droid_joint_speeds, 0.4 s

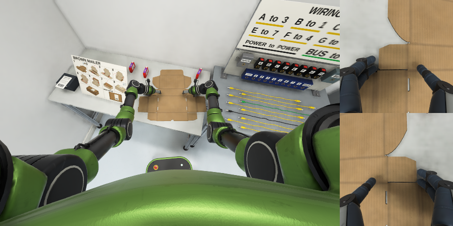R joints 11 20 60 54 -73 59, 662 -218 808, 42 11 -90, -2 -99 -13, 90, tips 0 -54 145, 12 52 147, -12 53 146. L joints -4 28 48 55 -67 58, 688 77 808, 39 -18 -90, -15 -98 13, 88, tips 0 54 146, 12 -52 147, -12 -50 146. Torso joints 695. Base. Camera 94 -6 1679, 42 -4 -91, -8 -100 0

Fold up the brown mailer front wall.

[-0.15, -0.43, 0.59, -0.07, 0.09, 0.27, 0.29, 0.000, 0.000, 0.000, 0.000, 0.000, 0.000, 0.000, -0.002, 0.000, 0.17, -0.33, 0.51, -0.05, -0.30, 0.01, 0.28, 0.000, 0.000, 0.000, 0.000, 0.000, 0.000, 0.000, -0.003, 0.002, 0.000, 0.000, 0.000, 0.000]
